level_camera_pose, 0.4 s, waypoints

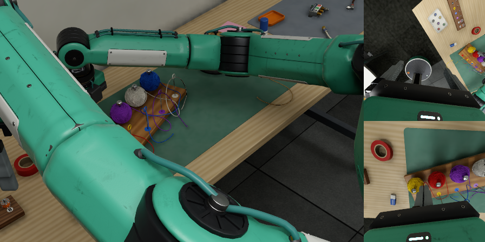R -267 854 990, 1 100 -1, 55 1 84, 1. L -248 505 534, 0 100 0, 1 0 100, 110. Camera 1763, -4 66 75, 100 5 0
R433713498501600499555501584001 L438626384500600500501500600110

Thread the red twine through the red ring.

R426714501507600494560500580003
